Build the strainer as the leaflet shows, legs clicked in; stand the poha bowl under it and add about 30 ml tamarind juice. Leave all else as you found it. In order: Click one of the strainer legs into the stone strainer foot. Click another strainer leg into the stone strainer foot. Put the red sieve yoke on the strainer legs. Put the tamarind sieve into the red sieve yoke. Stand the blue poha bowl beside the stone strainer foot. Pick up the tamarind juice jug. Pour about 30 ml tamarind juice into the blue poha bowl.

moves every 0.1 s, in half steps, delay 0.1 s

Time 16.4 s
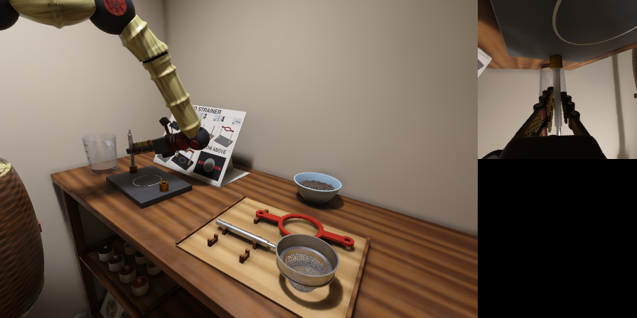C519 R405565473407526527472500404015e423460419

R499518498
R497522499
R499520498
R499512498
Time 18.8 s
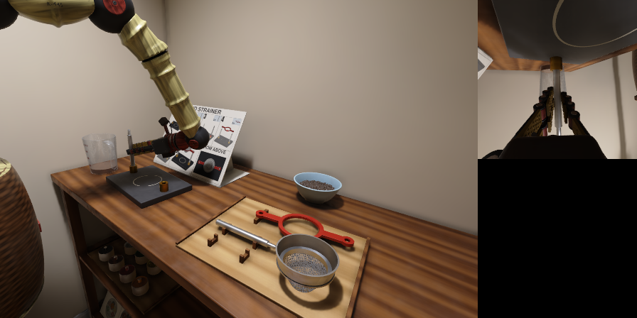C519 R405566473408528527472501404015e422459418

hold
hold
R499496498500500500519
hold
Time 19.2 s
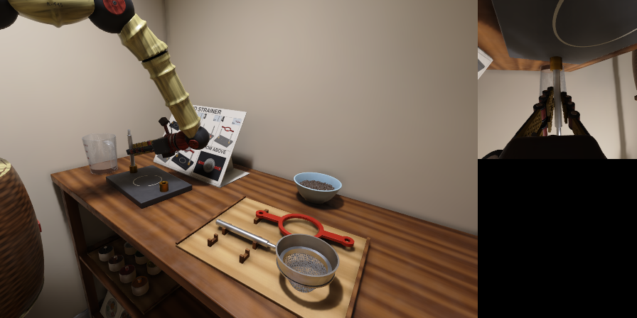C519 R405566473408528527472501404015e422459418

hold
hold
hold
hold
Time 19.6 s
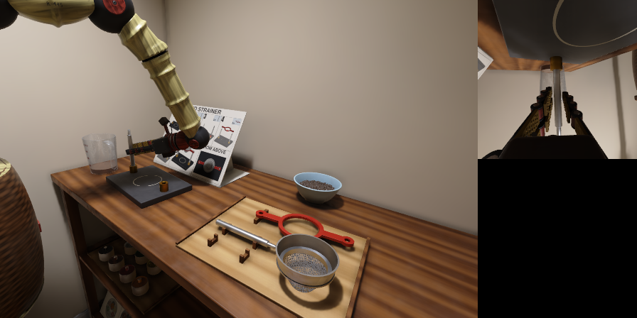C519 R405566473408528527472501404026e422459418

R497498499
hold
R501494497
R506488494499500503500
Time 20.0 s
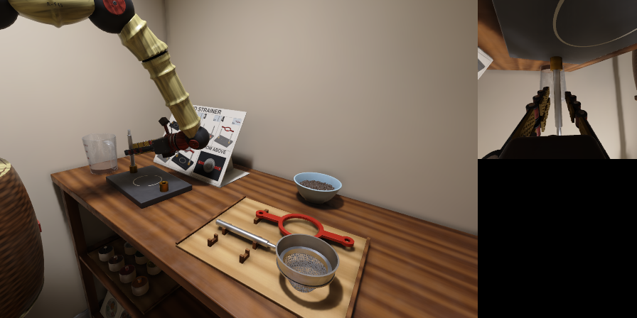C519 R405566473408528527472501404034e422459419

R519480492
R534476487
R551474480499500498500
R565474468495502496500
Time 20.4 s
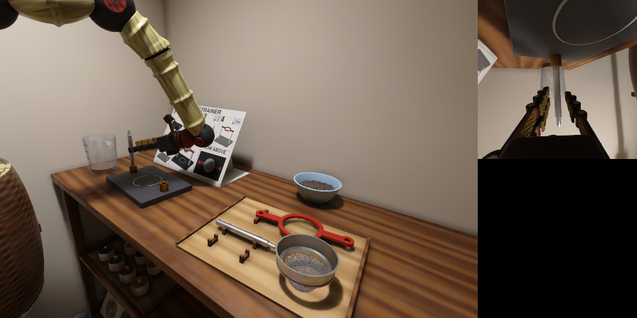C519 R411562471408527527472500404034e424459417

R574478456493502490500
R577482445490502485500
R581488439488502482500
R581492434485502481500
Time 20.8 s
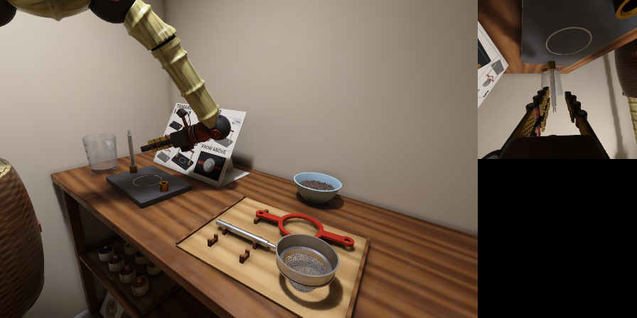C519 R427558461411536527470496405034e428455409

R580496433485502481500
R579498431485502481500
R580500428484502479500
R578500429484502479500
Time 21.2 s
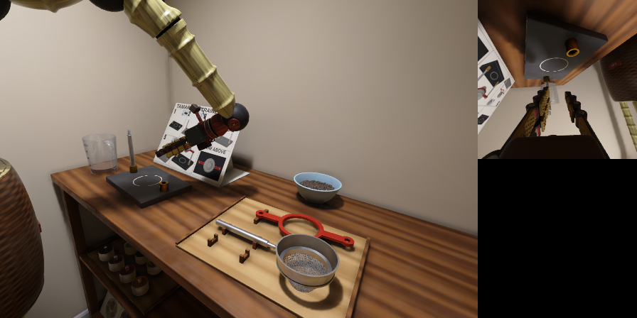C519 R445558447417550525467491406034e432452399

R578500429484502479500
R577502427484502479500
R577504427485502481500
R577504427487502480500
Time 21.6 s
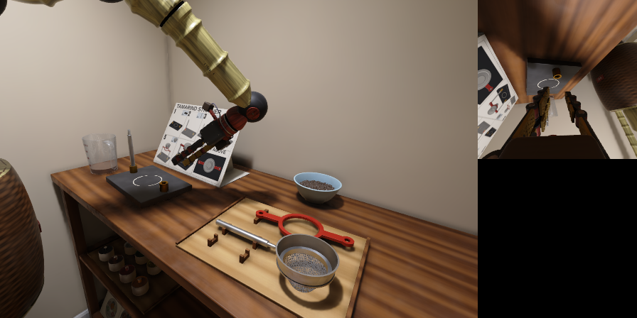C519 R463559431426564520462485408034e435450391

R577504427486502478500
R577504427484504479500
R577506427484504479500
R576508426484502479500
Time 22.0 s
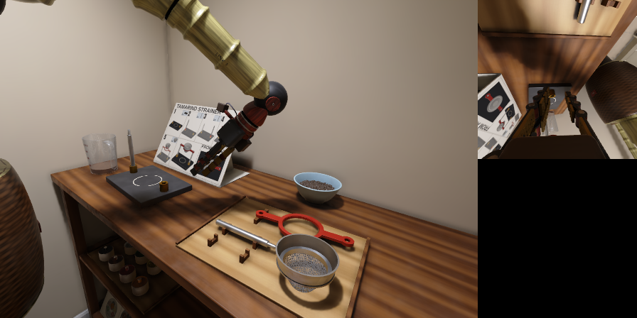C519 R480560415437576515457482411034e438450383

R576508426484502479500
R574508427484502479500
R574510427484502479500
R574512427484502479500
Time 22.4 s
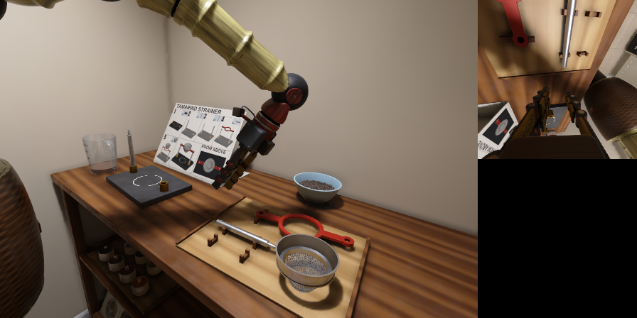C519 R497562399448585508452479415034e441452377

R572518426484502479500
R564526430487502480500
R551532439488502482500
R533534455490502485500
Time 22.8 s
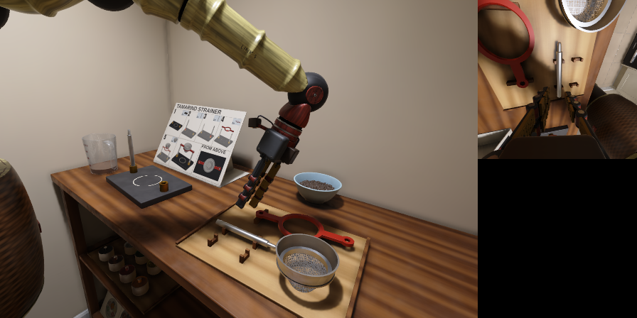C519 R512567384460592500448477418034e445457372

R516530471492500489500
R502522487
R495512496
hold
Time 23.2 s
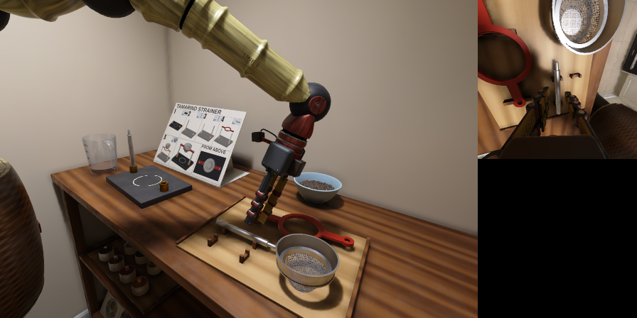C519 R516573378466594496446477419034e446460370

hold
hold
R494504501500500500492
R489512501
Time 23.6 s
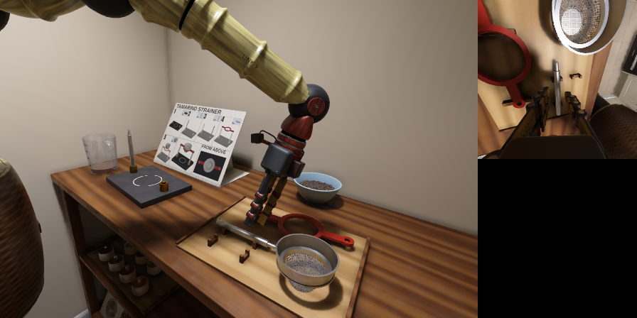C519 R516574378466594496446477419034e446460370

R484524500502502499500
R482532496
R482532496
R486524499
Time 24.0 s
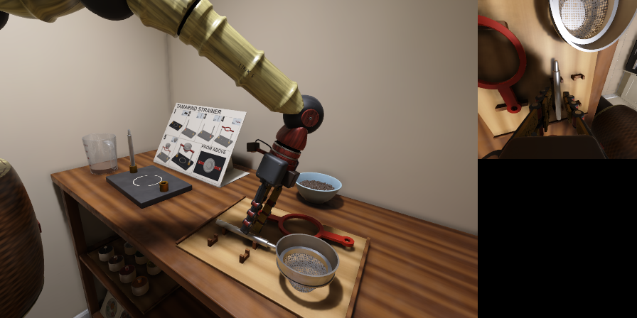C519 R513580378466594497445477420026e446461370

R488514499
R491508500
hold
hold
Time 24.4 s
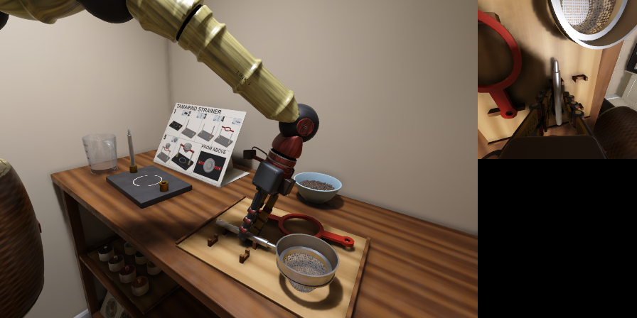C519 R512584378466594497445477419026e446462370

hold
R497496499499500498474
hold
R497496499500500500500
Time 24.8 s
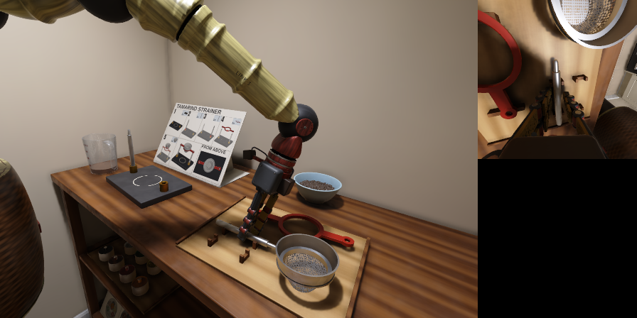C519 R512584378467594496445477420026e446462370

R497496499
hold
hold
hold
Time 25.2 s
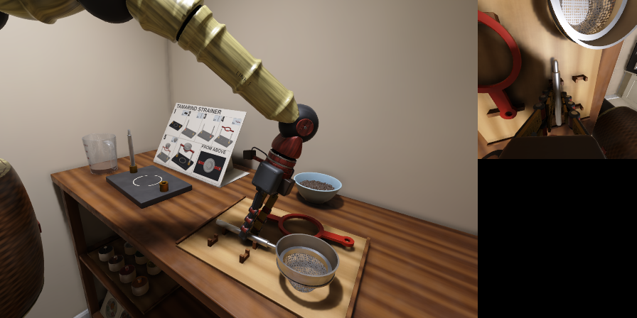C519 R512584378466594496445477420015e446462370

hold
R497492499
R497484499
R495468503498500496500
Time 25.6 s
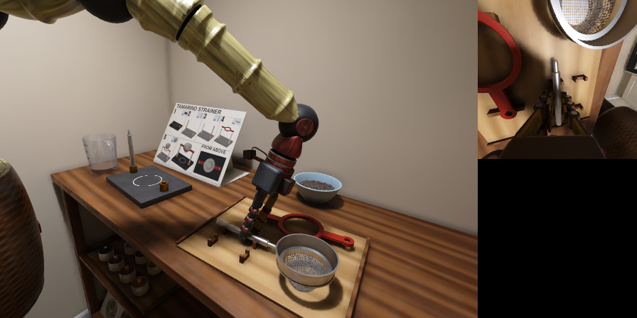C519 R512584378466594496445477420015e446462370

R489454506494500494500
R481442515490502490500
R469440523485504485500
R458442536480504479500
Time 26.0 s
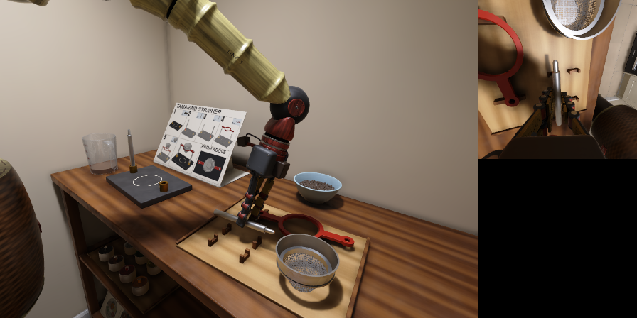C519 R509575380472596492443477421015e442453372

R450450542476506476500
R444456548473506476500
R442462549473506474500
R440464550474506473500
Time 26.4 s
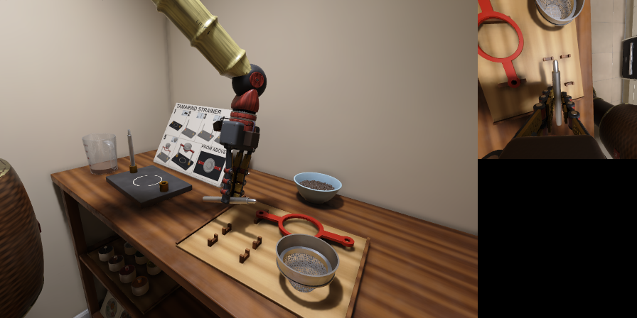C519 R499565389489596475435474428015e428436381

R440466550475506475500
R440466550473506476500
R439468551473506474500
R440472552474508473500
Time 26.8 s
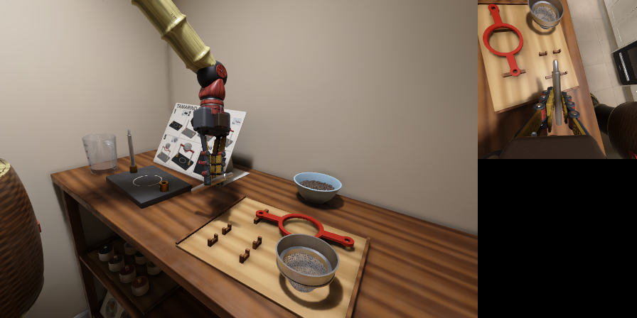C519 R486559400507590457427475436015e413427392

R439472551474508473500
R439472551473506476500
R438474553473506476500
R438476553474506473500
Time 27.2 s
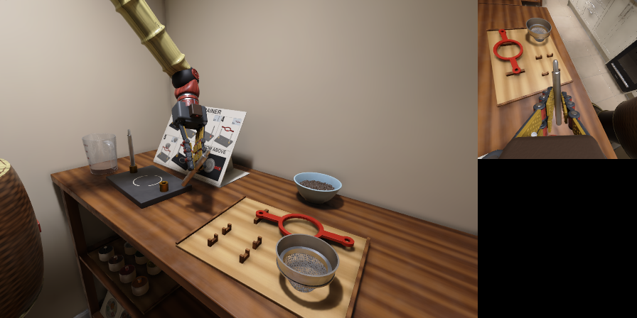C519 R473553412521577440420479444015e402426404

R437476552474506473500
R439478551474508473500
R440480552474508473500
R437484552473508474500
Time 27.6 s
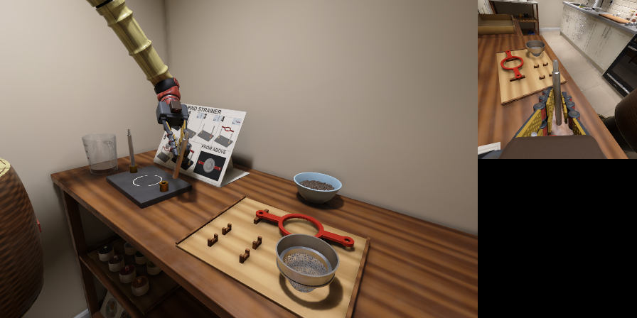C519 R460549424532559426413487452015e394430417

R437486552473506474500
R440494550473506476500
R447506544476506476500
R458518531481506481500
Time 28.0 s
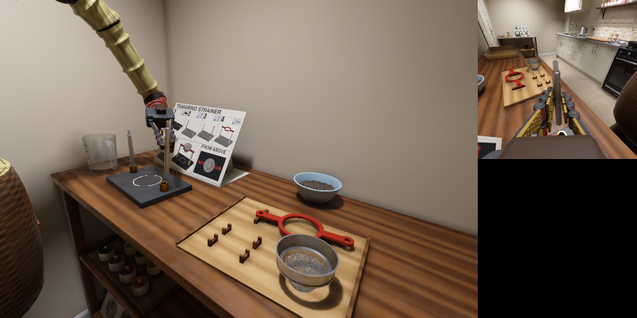C519 R447547436538537415410495458015e387441432

R472526519486504487500
R484526508492502493500
R494520501
R498510496
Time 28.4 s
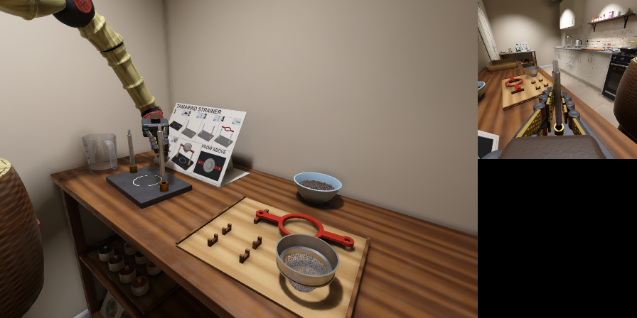C519 R441553440539525411408500460015e385453442

hold
hold
hold
hold
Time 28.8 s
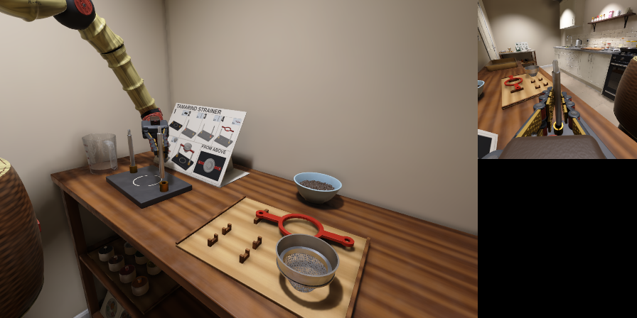C519 R441554440539526411408499460015e385454442

hold
R503498496499500498500
R504498495
hold
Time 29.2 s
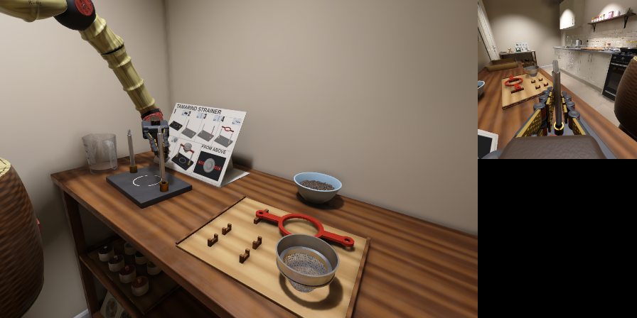C519 R442554440539525411408500460015e385454442

hold
hold
R500502496
R501508493
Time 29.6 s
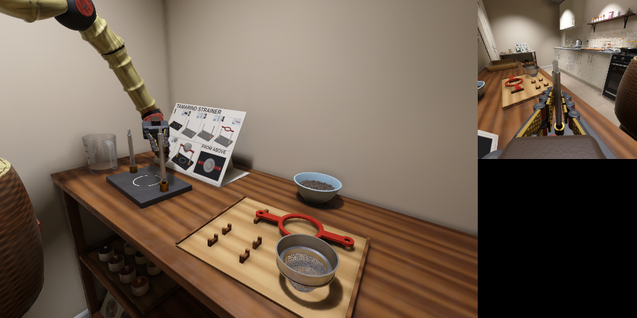C519 R442554440539525411408500460015e386455443

R502516492503502501500
R502524492
R501530493
R500532496
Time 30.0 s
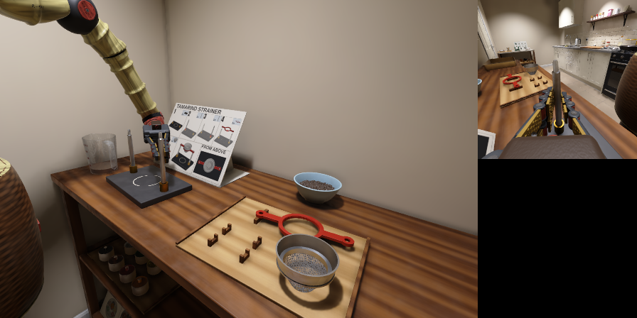C519 R442559439538526411408500461015e387457443

R501526497
R500520496
R500516496
R500514496
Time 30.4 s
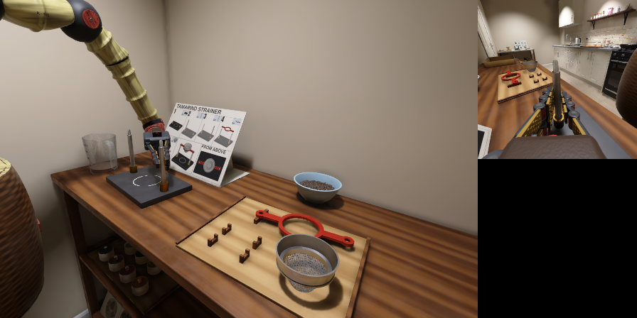C519 R442565439538526411408500461015e388462445

R500518496
R501520497
R501522497
hold
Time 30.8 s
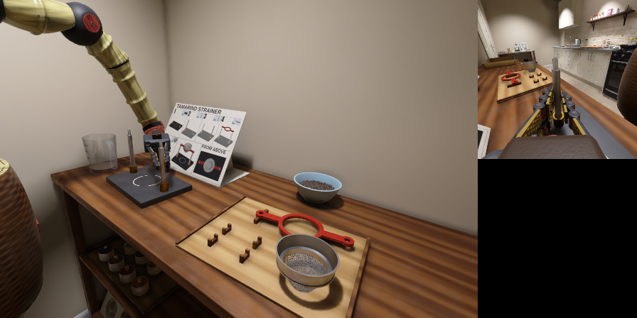C519 R442566439538524411408501461015e388465446

R501508497
R501500497
R501492497
R501484497
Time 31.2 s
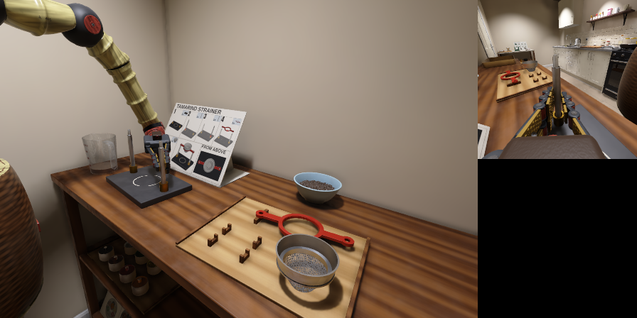C519 R442567439538525411408500461015e388465446

R501480497
R499476498
R499476498
hold
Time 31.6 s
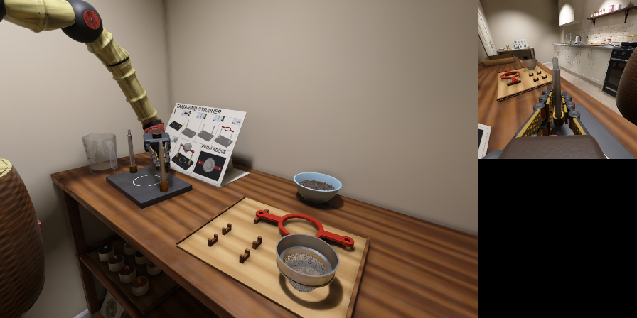C519 R442566439538527411408501461015e387462445

hold
R499490498497500499540
R499492498497500499540
R499492498497500499540
